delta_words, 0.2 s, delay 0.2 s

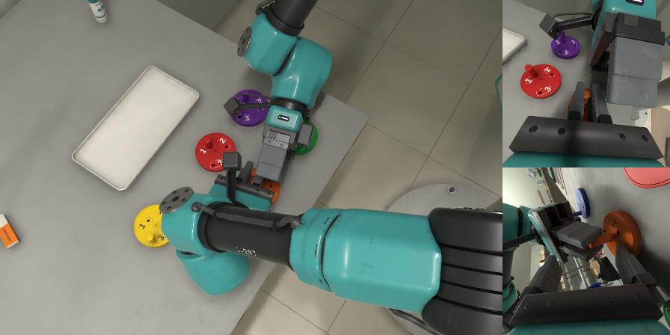R 24 751 296, -28 33 -90, 12 94 31, 88. L -7 764 296, 28 47 84, 95 0 -32, 10. Camera 819, -1 93 38, 100 1 0

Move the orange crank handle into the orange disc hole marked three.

R right 1 down 11 tipright 1 open 6 L left 2 up 1 near 37 tipaway 0 close 10
